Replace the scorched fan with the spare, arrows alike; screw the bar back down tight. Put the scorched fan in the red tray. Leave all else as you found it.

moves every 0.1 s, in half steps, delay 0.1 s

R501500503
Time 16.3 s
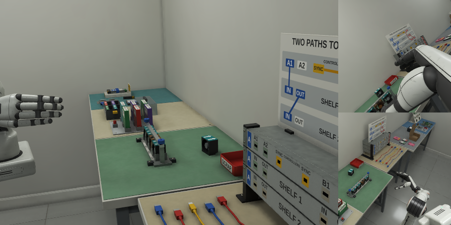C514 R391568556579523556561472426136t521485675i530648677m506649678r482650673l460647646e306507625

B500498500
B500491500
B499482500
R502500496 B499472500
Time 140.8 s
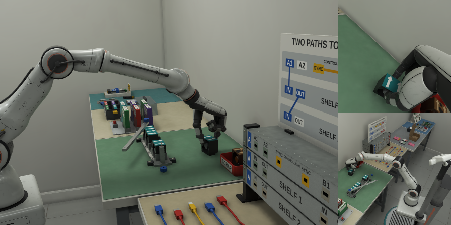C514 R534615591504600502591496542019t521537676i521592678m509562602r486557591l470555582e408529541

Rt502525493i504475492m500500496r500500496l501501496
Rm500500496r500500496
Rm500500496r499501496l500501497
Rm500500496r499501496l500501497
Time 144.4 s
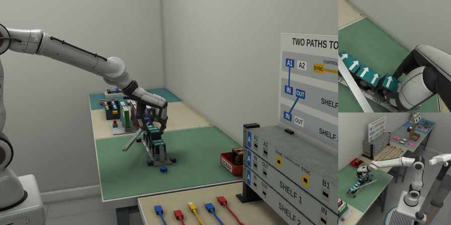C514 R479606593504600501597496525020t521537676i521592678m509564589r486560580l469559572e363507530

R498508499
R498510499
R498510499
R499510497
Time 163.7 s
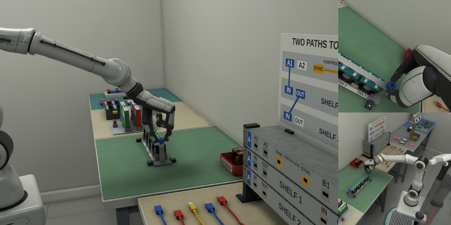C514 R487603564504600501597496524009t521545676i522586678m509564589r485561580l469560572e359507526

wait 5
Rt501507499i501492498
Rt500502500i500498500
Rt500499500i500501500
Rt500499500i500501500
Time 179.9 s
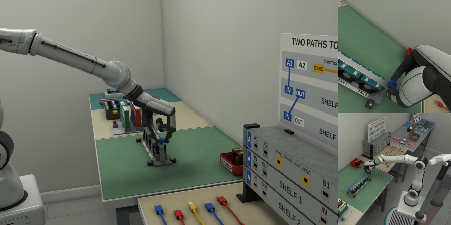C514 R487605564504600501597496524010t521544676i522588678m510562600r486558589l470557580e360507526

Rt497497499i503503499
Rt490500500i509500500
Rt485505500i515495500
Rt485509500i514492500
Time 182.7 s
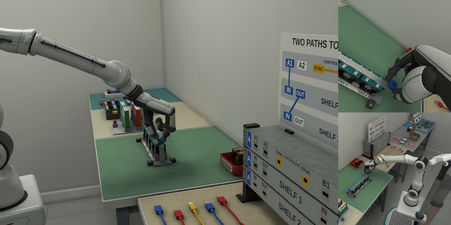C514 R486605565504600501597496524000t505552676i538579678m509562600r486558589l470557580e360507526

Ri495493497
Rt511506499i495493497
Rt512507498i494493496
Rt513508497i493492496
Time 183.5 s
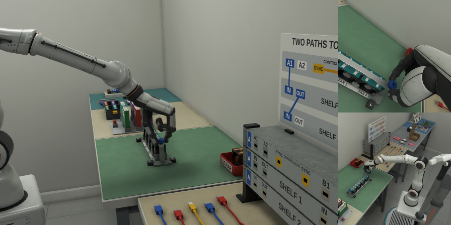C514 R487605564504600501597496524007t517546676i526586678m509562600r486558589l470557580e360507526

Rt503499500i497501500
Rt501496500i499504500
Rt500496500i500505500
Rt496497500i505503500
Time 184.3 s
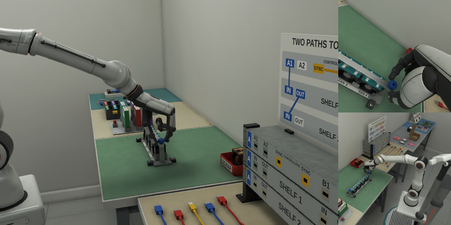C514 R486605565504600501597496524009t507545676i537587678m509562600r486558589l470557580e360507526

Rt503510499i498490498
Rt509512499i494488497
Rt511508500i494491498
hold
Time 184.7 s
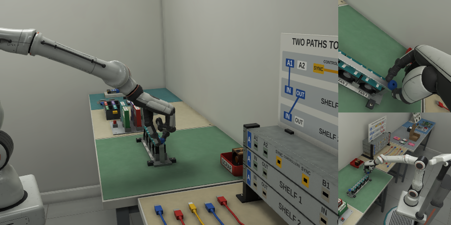C514 R486605565504600501597496524000t505552676i538579677m509562600r486558589l470557580e360507526

Rt511507499i495493497
Rt511507498i495493496
Rt512508497i494493496
Rt512508497i493492496
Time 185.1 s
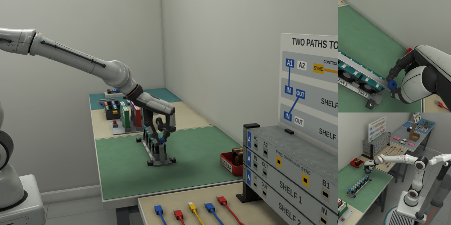C514 R486605565504600501597496524002t509549677i534582678m509562600r486558589l470557580e360507526

Rt512509496i493491496
Rt512511496i494490496
Rt510512496i496489496
Rt505500500i497501500
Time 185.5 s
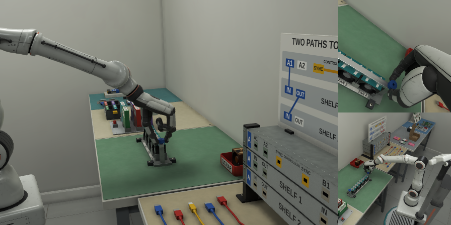C514 R487605565504600501597496524008t518545676i524586678m509562600r486558589l470557580e360507526

Rt503497500i499503500
Rt502496500i500504500
Rt498497500i502503500
Rt491499500i508501500
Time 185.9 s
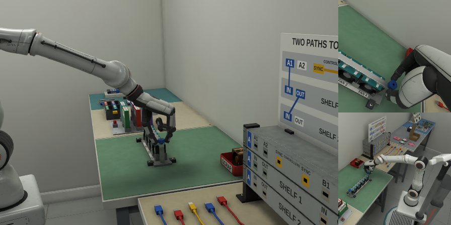C514 R486605565504600501597496524013t522542676i523590678m510562600r486558589l470557580e360507526

Rt485504500i514496500
Rt484508500i514492500
Rt490509499i509492499
Rt500510499i501491498
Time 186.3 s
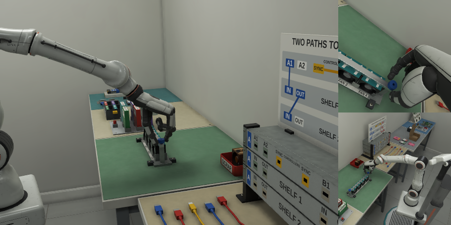C514 R486605565504600501597496524006t504546676i539585678m509562600r486558589l470557580e360507526

Rt507511499i495489498
Rt510511499i494488497
Rt510507500i495493498
Rt511507499
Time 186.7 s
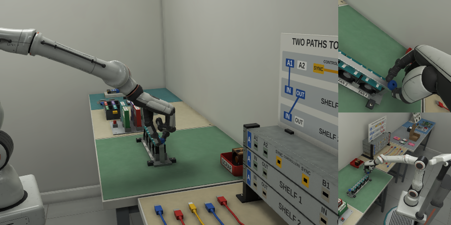C514 R486605565504600501597496524000t505552676i537579678m509562600r486558589l470557580e360507526

Rt512507499i495494497
Rt512507498i494493497
Rt512508497i493493496
Rt513509497i493492496
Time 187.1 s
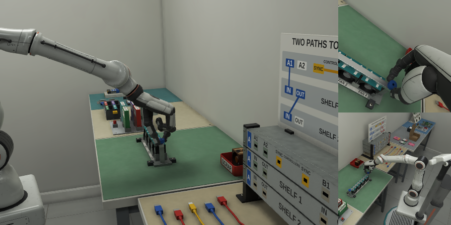C514 R486605565504600501597496524003t510549677i533583678m509562600r486558589l470557580e360507526

Rt513510496i494490496
Ri495489496
Rt509512496
Rt503499500i498502500
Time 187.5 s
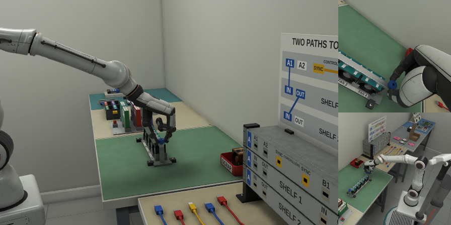C514 R487605564504600501597496524008t519545676i523586678m509562600r486558589l470557580e360507526

Rt502496500i500504500
Rt501496500i501504500
Rt495498500i506502500
Rt487502500i511498500
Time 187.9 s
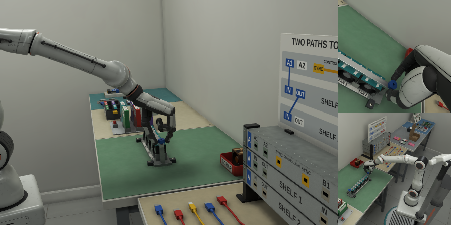C514 R486605565504600501597496524014t521541676i523590678m510562600r486558589l470557580e360507526

Rt484507500i515494500
Rt487509500i512492500
Rt496509499i504492499
Rt505511499i497490498
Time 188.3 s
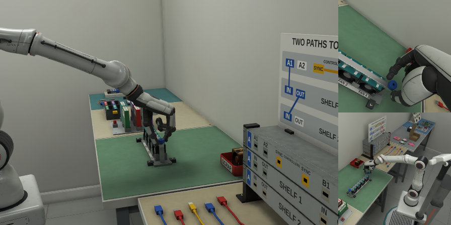C514 R486605565504600501597496524003t503548676i540583678m509562600r486558589l470557580e360507526

Rt509512499i493488497
Rt511507500i495492498
Rt510507499
Rt511507499i496493497
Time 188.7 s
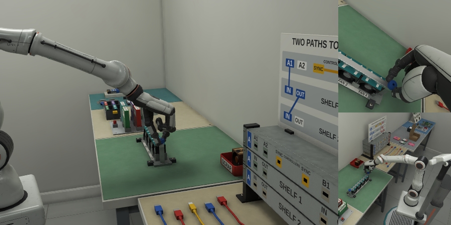C514 R486605565504600501597496524000t506552677i537580678m509562600r486558589l470557580e360507526

Rt511507498i494493497
Rt512507497i493493496
Rt513508497i493492496
Rt513510497i494491496
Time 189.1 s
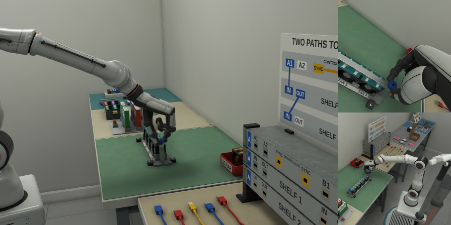C514 R486605565504600501597496524004t511548676i531584678m509562600r486558589l470557580e360507526

Rt512511496i494490496
Rt511512496
Rt505499499i497501499
Rt502497500i499503500
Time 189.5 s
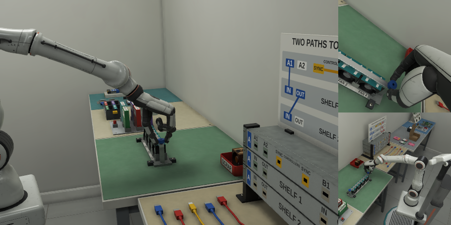C514 R487605564504600501597496524009t520545676i523587678m510562600r486558589l470557580e360507526

Rt501496500i500504500
Rt497497500i503503500
Rt490500500i509500500
Rt484505500i514495500
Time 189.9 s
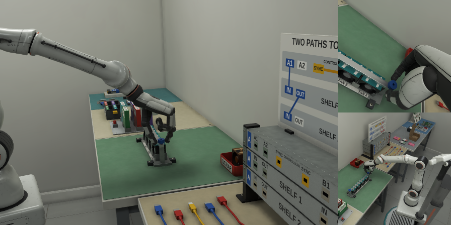C514 R486605565504600501597496524015t519541676i525591678m510562600r486558589l470557580e360507526

Rt485509500i514492500
Rt492509500i508492500
Rt502510499i500491498
Rt508512499i494488497
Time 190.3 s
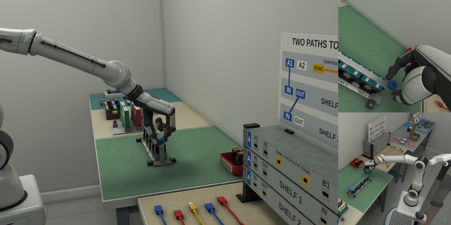C514 R486605565504600501597496524001t503550676i540582678m509562600r486558589l470557580e360507526

Rt510511498i494488496
Rt510507499i495492498
Rt511506499i496493497
Rt512506499i495493497
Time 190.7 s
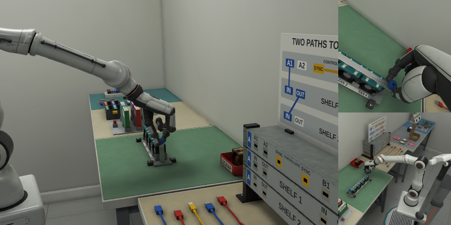C514 R486605565504600501597496524000t506552676i536580678m509562600r486558589l470557580e360507526

Rt513507498i494493496
Rt513508497i493493496
Rt514509497i493492496
Rt513510496i494490496
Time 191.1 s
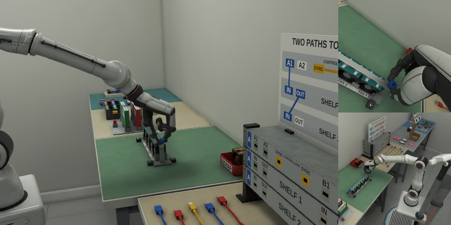C514 R486605565504600501597496524005t512547676i530585678m509562600r486558589l470557580e360507526

Rt511512496i495489496
Rt508513496
Rt503509497i499491497
Rt501501499i500499499
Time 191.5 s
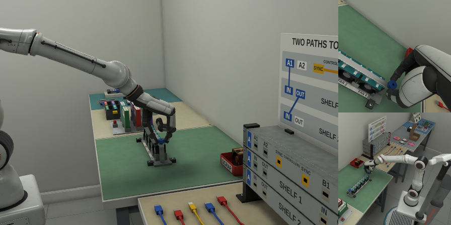C514 R487605564504600501597496524008t521545676i522586677m510562600r486558589l470557580e360507526

Rt500495500i500505500
hold
hold
hold
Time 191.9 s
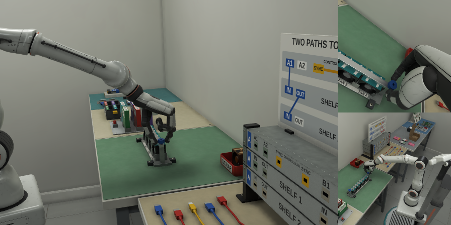C514 R486605565504600501597496524014t521541676i522591677m510562600r486558589l470557580e360507526

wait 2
Rm500500502r500499502l500499502
Rt500500501i499501501m499499505r500500503
Rm499500503r500500503l500500502
Rt500504500i499497500m499500503r500500503l501499503
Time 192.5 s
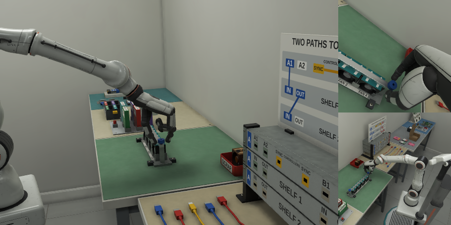C514 R486605565504600501597496524016t521540677i522593678m509561604r486558592l469557582e360507526

Rt500506500i500494500r500499502
Rt500506500i500494500
Rt500501500i500494500
Rt500502499i500497499
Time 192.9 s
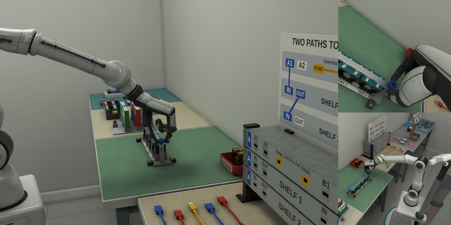C514 R486605565504600501597496524010t521544677i522588679m509561605r486557594l470555585e360507526

Rt501507498i501493498m500500498r500500498l500500498
Rt501512497i502490497m500500495r500500496l501500496
Rt501512497i502489497r500500496
Rt501512497i501488497m500500495r500500496l501501496
Ri501488496m500500496r500500496l501501496
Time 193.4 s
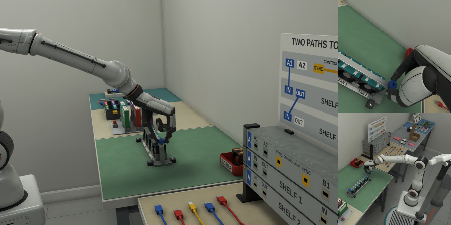C514 R486605565504600501597496524008t521545677i522587678m509562600r486557589l470556580e360507526

Rm500500496r500500496
Rm500500496r500501496l500501497
Rm500500496r499501496l500501497
Rm500500496r499501496l500501497
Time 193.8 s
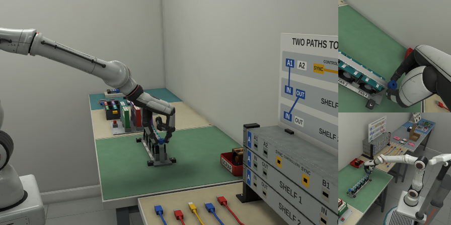C514 R486605565504600501597496524008t521545677i522586678m509562595r486557584l470557576e360507526

Rm500500496r499501497l500501497
Rm500501496r500502497l500501498
hold
hold
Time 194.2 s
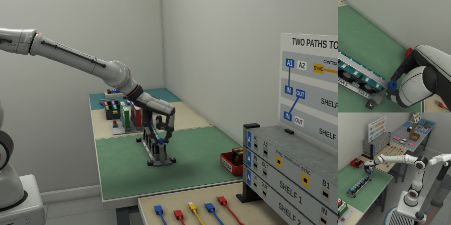C514 R486605565504600501597496524009t521545677i522586678m509564590r486560580l469559572e360507526

Rm500501499r499502499l500501499
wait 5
Ri502489497m500500501r500500501l500500501
Rt500501499i500499499m500500502r500499502l500499502
Rt500495500i500505500m500500503r500499503l501499502
Rt496496500i504504500m500499504r500499503l501499502
Rt489499500i510500500m500499504r500500503l501500502
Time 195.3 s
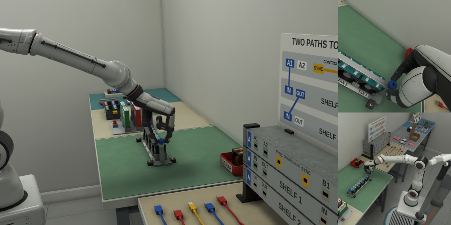C514 R486605565504600501597496524013t521542676i522589678m509564592r486559582l469559574e360507526

Rt484505500i514495500r500500503l501500502
Rt485509500i513492500m500500502l501500502
Rt493509500i507492500m500500502
Rt502510500i499490499r500500501l500500501
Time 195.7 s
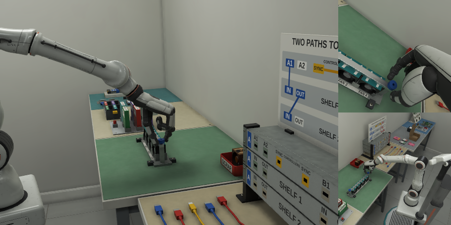C514 R486605565504600501597496524005t503548677i539584678m509563596r486559585l469558577e360507526

Rt509512499i494488497r500499501
Rt510511499i494489497m500500501r500499501l500499501
Rt511507499i495492497r500500501
Rt511506499i495493497m500500501r500500501l501500501
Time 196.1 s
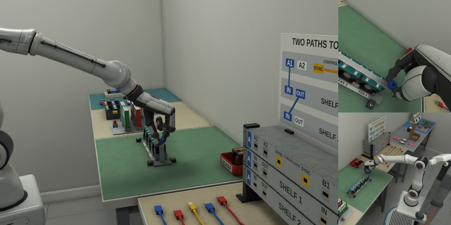C514 R486605565504600501597496524000t505553677i537579679m509563597r486558587l469558578e360507526

Rt513506498i495493496
Rt512507498i494492496
Rt513508497i494491496m500500501
Rt512510497i493491496r500500501
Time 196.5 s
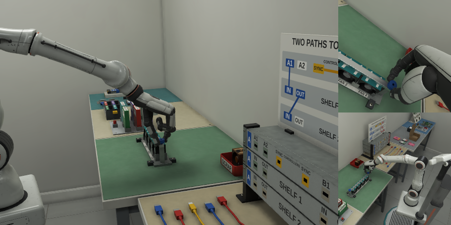C514 R487605564504600501597496524004t511548677i532584679m509563598r486559587l469558579e360507526

Rt511511497i494490496
Rt510512496i496489496
hold
Rt503498500i499502500
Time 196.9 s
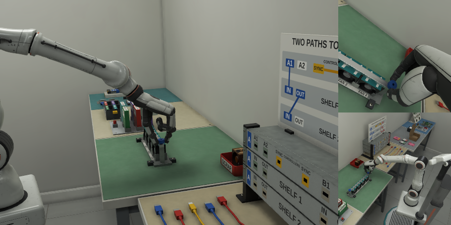C514 R486605564504600501597496524008t519546677i523586678m509563599r486559588l469558579e360507526

Rt501495500i499505500
Rt499496500i501504500
Rt492499500i507501500
Rt486504500i513497500
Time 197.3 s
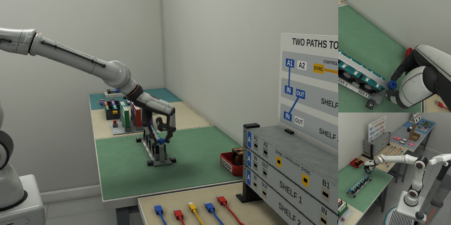C514 R486605565504600501597496524015t519541677i523590678m509563599r486559588l469558579e360507526

Rt484508500i515493500
Rt490509500i510492500
Rt499509499i502491499
Rt507511499i496489498
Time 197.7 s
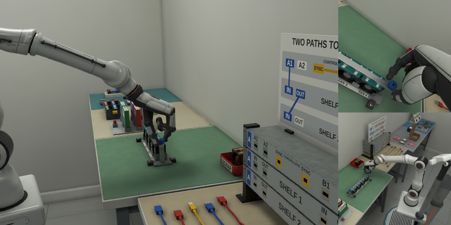C514 R486605565504600501597496524002t502549677i540583678m509563599r486559588l469558579e360507526

Rt510512499i494488497
Rt511507500i495492498
Ri495493497l500500501
Rt512506498i495493496
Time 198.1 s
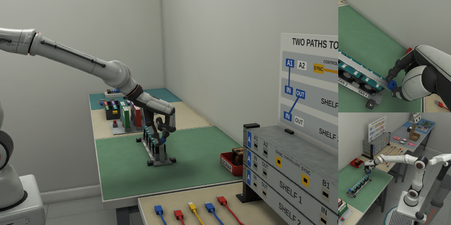C514 R486605565504600501597496524000t506552677i537580679m509563599r486559588l469558579e360507526

Rt512507498i494493496
Rt512508497i493492496
Rt512509497i493491496
Rt512510496i494490496
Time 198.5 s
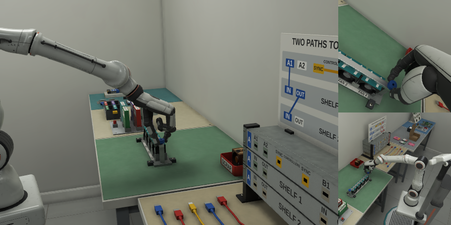C514 R486605565504600501597496524005t512548677i530584678m509563599r486559588l469558580e360507526

Rt511511496i495489496
Rt510512496
Rt503499500i498501500
Rt502496500i500504500
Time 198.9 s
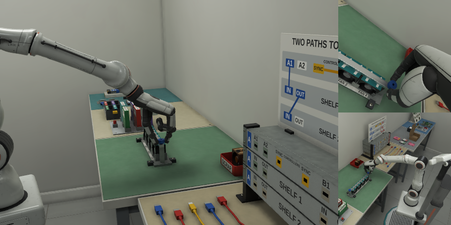C514 R487605564504600501597496524009t520545677i522586678m509563599r486559588l469558580e360507526

Rt500496500i500504500
Rt495498500i505502500
Rt488502500i511499500
Rt484507500i515494500
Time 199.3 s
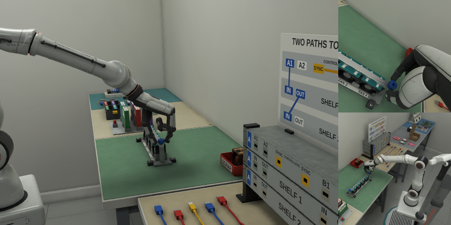C514 R486605565504600501597496524015t517541677i526590678m509563599r486559588l469558580e360507526

Rt487509500i513492500
Rt495509499i505492499
Rt504510499i497490498
Rt509512499i493488497
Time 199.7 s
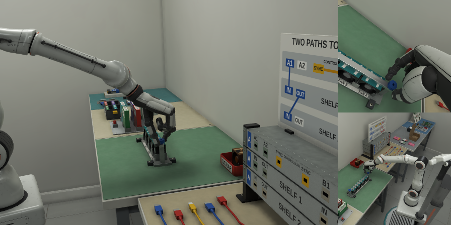C514 R486605565504600501597496524000t503551676i540581678m509563599r486559588l469558580e360507526

Rt511507500i495492498
hold
Rt511507499i496493497
Rt511507498i494493496
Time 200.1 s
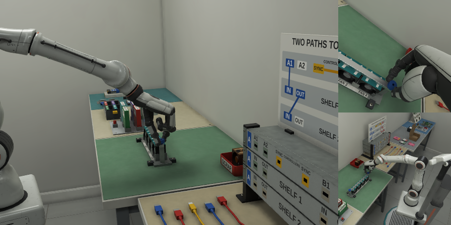C514 R486605565504600501597496524000t507551677i536580678m509563599r486559588l469558580e360507526

Rt512507497i493493496
Rt513508497i493492496
Rt513509497i494490496
Rt512511497i495489496
